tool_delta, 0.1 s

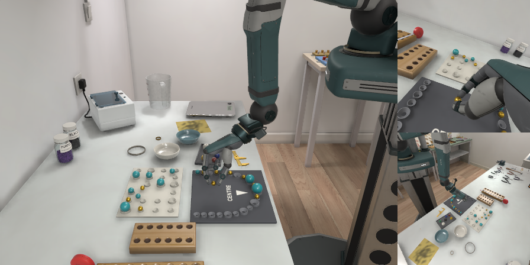R 38 512 737, -13 90 -41, -99 -8 14, 1, tips 15 35 124, 16 59 125, 7 44 67. Camera 570, 0 44 90, 100 1 0

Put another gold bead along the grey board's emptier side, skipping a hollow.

R515461507500517510499t501504499i500497499m500500500
